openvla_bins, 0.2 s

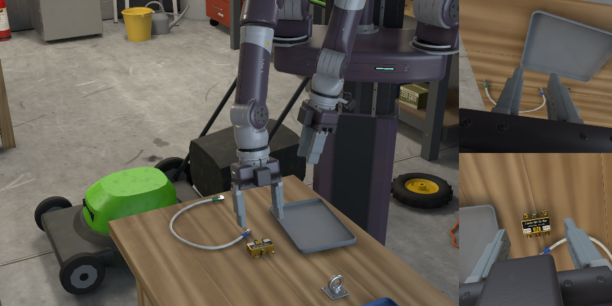R 66 137 1388, 11 97 21, -93 18 -33, 77. L 186 5 1523, -21 92 32, 38 38 -84, 34. Camera 818, -2 -90 -43

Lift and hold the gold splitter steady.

128 130 128 128 128 128 209 128 128 128 130 124 127 92
